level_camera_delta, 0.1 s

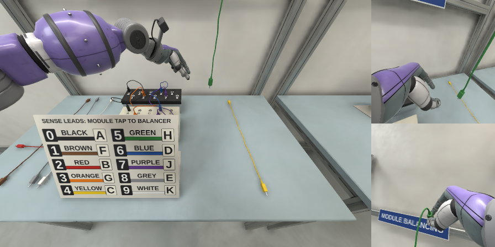R 118 -219 510, -64 58 50, 0 -65 76, 1, tips 15 36 124, 16 58 125, 6 45 63, -10 43 55. L 6 218 483, 64 76 -6, -9 0 -100, 16, tips 15 -25 125, 15 -68 125, 6 -43 74, -10 -40 66. Base. Head 0 46. Camera 513, 0 72 70, 100 0 0

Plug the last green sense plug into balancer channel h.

R500500500500500500499t502513496i502488496m500500501r500499501 L500500500500500500499t500500499i500500500m500500500r500500500 B500500500
